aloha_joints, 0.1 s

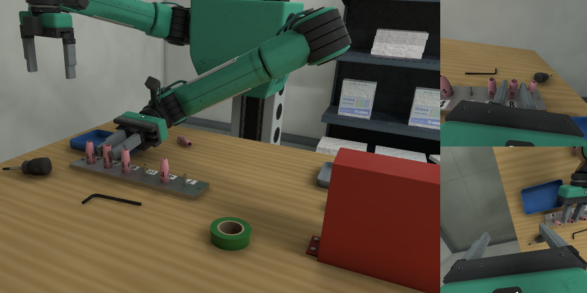R joints 106 30 -94 75 -78 97 -135, 690 -187 975, 0 0 -100, 0 100 0, 110. L joints 97 17 -121 98 8 -71 -64, 741 20 844, 97 -7 -24, -7 -100 -2, 28. Torso joints 486. Camera 1299 543 1137, -84 -42 -35, -46 89 5
[1.688, 0.289, -2.114, 1.719, 0.138, -1.233, -1.116, 0.25, 1.841, 0.526, -1.646, 1.315, -1.362, 1.688, -2.349, 1.00, 0.486]

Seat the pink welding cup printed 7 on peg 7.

[1.694, 0.291, -2.111, 1.723, 0.145, -1.233, -1.121, 0.25, 1.841, 0.526, -1.646, 1.315, -1.362, 1.687, -2.349, 1.00, 0.486]
